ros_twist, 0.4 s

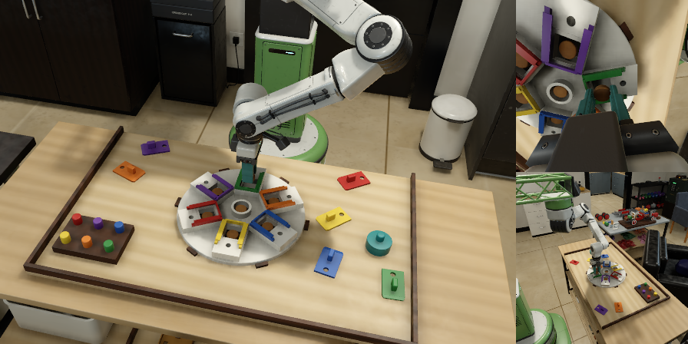R 555 17 78, 0 0 -100, -100 0 0, 29. Base. Camera 1524 223 986, -73 -14 -67, -21 98 3

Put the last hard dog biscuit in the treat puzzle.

twist: {linear: {x: 0.001, y: 0.000, z: -0.016}, angular: {x: 0.00, y: 0.00, z: 0.00}}
gripper: {position: 0.024}
cmd_vel: {linear: {x: 0.000, y: 0.000}, angular: {z: 0.000}}
